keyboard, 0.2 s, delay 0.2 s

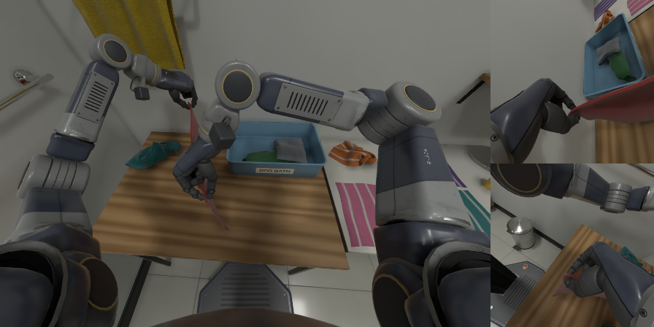R -90 331 168, 16 94 -30, -99 13 -10, 0, tips 15 38 124, 16 55 124, 7 45 63, -10 43 56, -22 42 51. L -194 330 515, 2 96 28, -91 13 -40, 0, tips 16 -39 123, 16 -54 124, 7 -45 63, -10 -43 56, -22 -42 51. Base. Head 0 52. Camera 615, 0 79 61, 100 0 0

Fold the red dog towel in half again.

-
